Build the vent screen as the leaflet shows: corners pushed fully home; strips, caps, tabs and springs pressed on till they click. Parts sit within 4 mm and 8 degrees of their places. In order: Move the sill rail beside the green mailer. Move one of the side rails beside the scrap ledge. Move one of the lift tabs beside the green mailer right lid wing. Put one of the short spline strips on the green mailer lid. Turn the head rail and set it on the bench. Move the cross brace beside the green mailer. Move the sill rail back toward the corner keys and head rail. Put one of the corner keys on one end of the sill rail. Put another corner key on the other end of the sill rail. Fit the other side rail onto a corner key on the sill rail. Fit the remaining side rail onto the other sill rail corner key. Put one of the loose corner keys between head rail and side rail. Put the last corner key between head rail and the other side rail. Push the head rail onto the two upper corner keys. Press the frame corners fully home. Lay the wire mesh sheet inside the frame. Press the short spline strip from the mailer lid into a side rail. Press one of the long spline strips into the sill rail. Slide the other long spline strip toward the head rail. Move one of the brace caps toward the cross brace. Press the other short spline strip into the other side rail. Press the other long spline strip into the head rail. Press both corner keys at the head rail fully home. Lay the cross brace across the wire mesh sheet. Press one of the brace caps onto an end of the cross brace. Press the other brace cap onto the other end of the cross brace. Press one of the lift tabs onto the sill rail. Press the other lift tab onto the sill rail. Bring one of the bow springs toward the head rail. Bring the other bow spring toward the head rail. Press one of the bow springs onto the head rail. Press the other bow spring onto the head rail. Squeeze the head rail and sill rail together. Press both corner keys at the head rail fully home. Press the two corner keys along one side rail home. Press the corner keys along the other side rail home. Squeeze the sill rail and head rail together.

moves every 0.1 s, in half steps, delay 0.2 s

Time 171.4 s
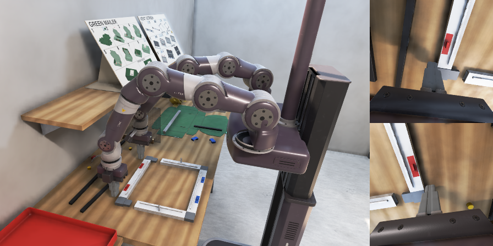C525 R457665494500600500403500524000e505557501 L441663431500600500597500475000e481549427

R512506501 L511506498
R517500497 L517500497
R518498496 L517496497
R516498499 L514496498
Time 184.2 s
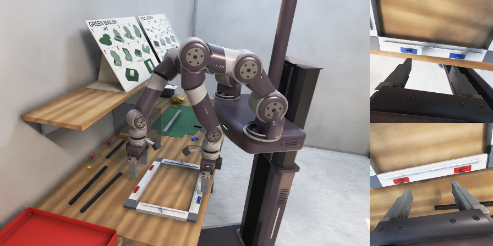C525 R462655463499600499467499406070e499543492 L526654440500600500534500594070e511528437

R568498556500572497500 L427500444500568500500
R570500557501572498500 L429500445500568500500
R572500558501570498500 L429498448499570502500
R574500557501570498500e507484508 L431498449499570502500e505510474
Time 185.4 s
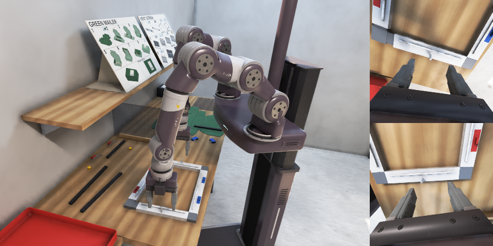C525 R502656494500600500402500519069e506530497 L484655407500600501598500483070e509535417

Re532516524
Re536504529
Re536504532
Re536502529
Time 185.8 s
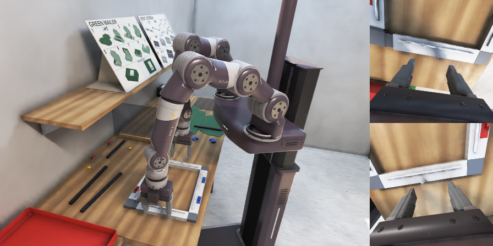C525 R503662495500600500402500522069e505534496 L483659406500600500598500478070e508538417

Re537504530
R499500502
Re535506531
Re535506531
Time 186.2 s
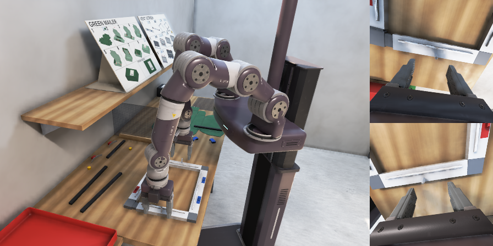C525 R503662495500600500402500522069e505534496 L483659406500600500598500478070e508538417

Re537504530
Re537504530
Re537504530
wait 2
R504508501 L503508502
R510516500500502500500 L506516505
R513520500 L509522504
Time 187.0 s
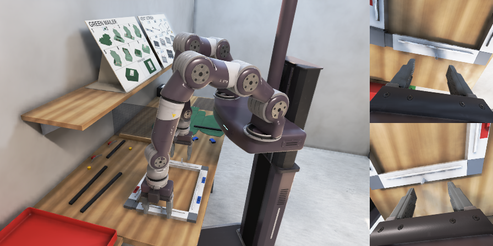C525 R503662495500600500402500522069e505535496 L483660406500600500598500478070e508539417

R514520498500504500500 L509522504500502500500
R513518500 L508520503
R510514500 L506512502
L503506502
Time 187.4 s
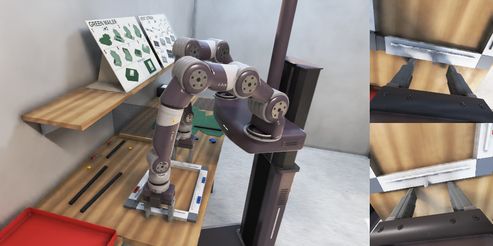C525 R505667494500600500403500524069e505539493 L485665406500600500597500477070e507542416

hold
hold
L503498502
hold
R500498497 L504498505
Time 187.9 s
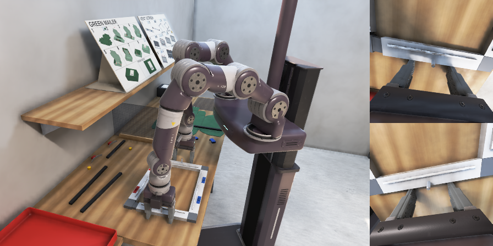C525 R506668494500600500403500524069e505540493 L485666407500600500597500477070e506543416

R499498494498500499500 L503496510
R499498492 L504496511
R499498492 L504498511
R497498488 L505498514
R495498486 L507500515
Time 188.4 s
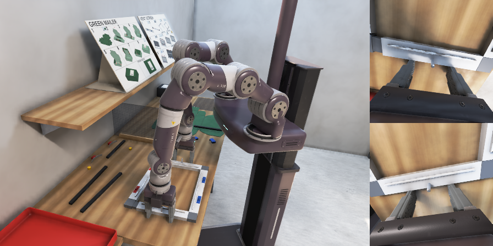C525 R506668493501600500403501524069e505540492 L485665407500600500597500477070e506543417

R493498485 L509500514
hold
hold
L510500517
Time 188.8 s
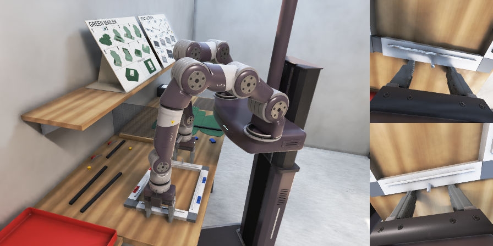C525 R506667493502600502403501524069e505540492 L485665408499600498597501477070e506542417

R492498484
R490498483
L511500518
hold
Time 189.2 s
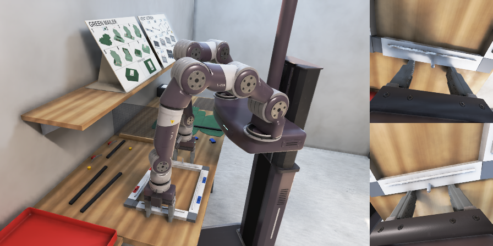C525 R507667493502600502403501524069e506540491 L485665408499600498597501476070e506542418

hold
R490498487 L510500513
R490498493 L510500510
R492498497 L507500508
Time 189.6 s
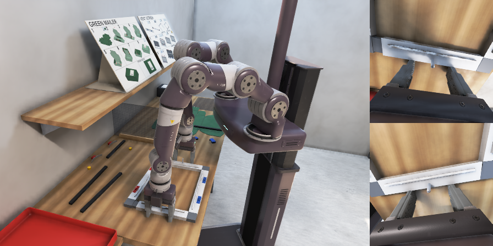C525 R507667493502600502403501524069e506540491 L485665408499600498597501476070e506542418

R496496499 L505498504
R498484503 L504484498
R500468510 L502468494
R503462512 L500460493
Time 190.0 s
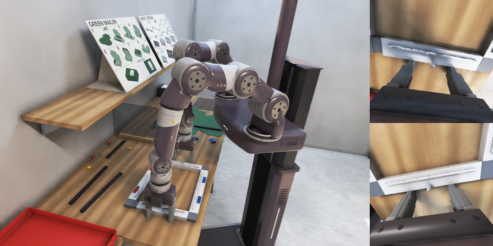C525 R506667493501600500403501524069e505539493 L485665407500600499597500477070e507542417

R506466509 L501466496
R502480504 L498478499
hold
hold
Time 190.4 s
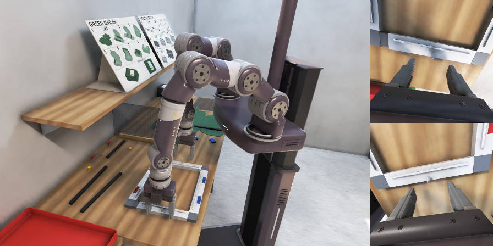C525 R506660495500600499403500524069e507533496 L485658406500600500597500477070e509537417

hold
R496474499 L510480513
R490454497 L518464523
R491462498e501466508 L516470519e510476513
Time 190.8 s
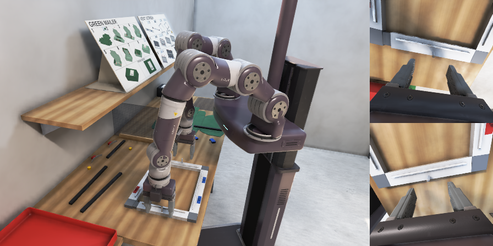C525 R505659494500600500403501524069e507531496 L485657407500600500597500477070e510535417

Re496488499 L508488509e502492504
hold
hold
L502498501
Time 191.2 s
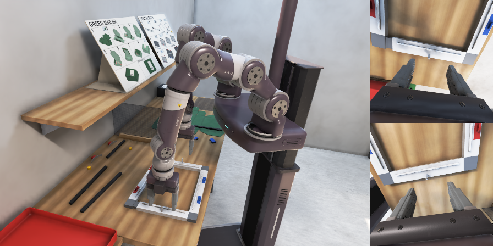C525 R504654494500600500403500524069e508527497 L487653409500600500597500477070e511532419

hold
R499498502500500500460 L505496506500500500460
R488498496500500500460 L511496516500500500460
R474496491500500500460 L517496525500500500460
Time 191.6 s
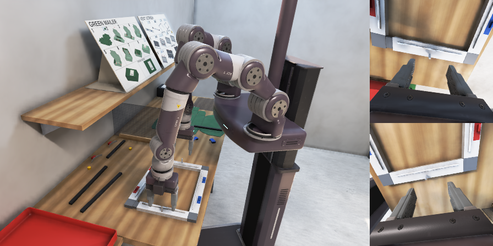C525 R504654494500600500403500524068e508527497 L487653409500600500597500477070e511532419

R468494489499500502470 L520496530500500500467
R469496492500500500500 L520498530
R471496489 L521496528
R471494486 L523496529
